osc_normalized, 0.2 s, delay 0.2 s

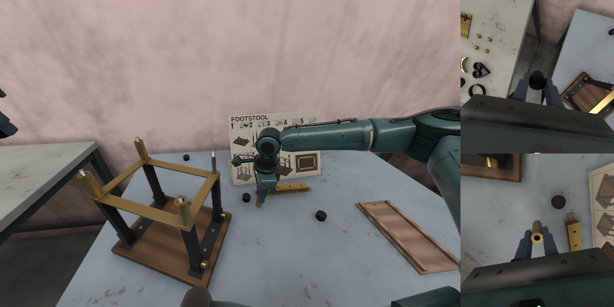R 447 -177 92, 0 0 -100, 99 -14 0, 21. L 514 433 358, 34 16 -93, 2 -99 -16, 31. Base. Head -10 34. Camera 117 -16 502, 82 -14 -56, -17 -98 0

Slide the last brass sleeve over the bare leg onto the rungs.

[-0.007, 0.089, 0.298, 0.001, -0.002, -0.091, 1.00, 0.000, 0.000, 0.000, 0.000, 0.000, 0.000, 0.97, 0.000, 0.000, 0.000, 0.000, 0.000]
